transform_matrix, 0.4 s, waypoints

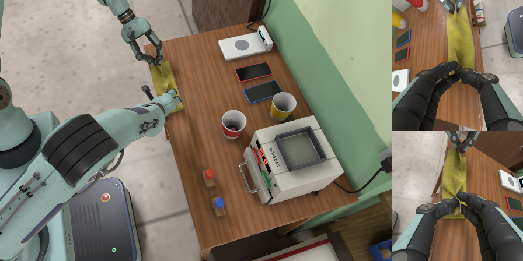R 578 221 913, 32 64 -70, 91 0 42, 0, tips 0 -6 177, 15 6 178, -15 6 178. L 577 410 915, 36 -50 -78, -91 0 -42, 0, tips 0 6 177, 15 -8 179, -15 -4 178. Camera 497 -402 1878, 13 43 -89, 96 -28 1
right matrix: -0.267 0.908 0.322 0.578 0.768 -0.001 0.640 0.221 0.582 0.418 -0.697 0.913; gripper: 0.000; thumb: 0.000 -0.006 0.177; index: 0.015 0.006 0.178; middle: -0.015 0.006 0.178
left matrix: -0.213 -0.908 0.361 0.577 -0.864 0.002 -0.503 0.410 0.456 -0.419 -0.785 0.915; gripper: 0.000; thumb: 0.000 0.006 0.177; index: 0.015 -0.008 0.179; middle: -0.015 -0.004 0.178

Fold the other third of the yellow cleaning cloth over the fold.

right matrix: -0.174 0.962 0.208 0.598 0.766 0.000 0.642 0.220 0.618 0.272 -0.738 0.897; thumb: 0.000 0.016 0.164; index: 0.015 -0.012 0.169; middle: -0.015 -0.013 0.169
left matrix: -0.131 -0.964 0.234 0.597 -0.867 -0.003 -0.498 0.410 0.481 -0.268 -0.835 0.899; thumb: 0.000 -0.017 0.164; index: 0.015 0.013 0.169; middle: -0.015 0.012 0.169
